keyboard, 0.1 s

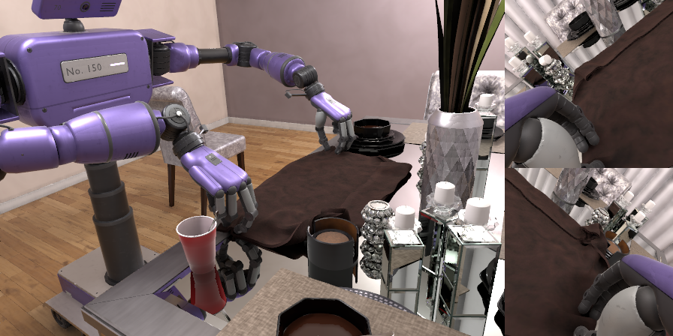R -103 541 945, 0 100 0, 85 0 -52, 26, tips 28 61 214, 41 112 218, 11 113 216, -17 71 111, -37 70 100. L 311 541 1536, -1 100 0, -77 -1 63, 31, tips 27 -57 215, 41 -114 218, 11 -114 217, -17 -71 112, -37 -69 101. Camera 568, -3 37 93, 100 8 0

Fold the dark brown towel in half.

R> d2 f1 s1 x20 thumb 1 2 0 index 0 -3 0 middle 0 -1 1 ring 0 1 -1 little 0 0 -1 L> d1 f1 s1 x24 thumb 0 -2 0 index 0 2 0 middle 0 2 0 ring 0 0 -2 little -1 -1 -1
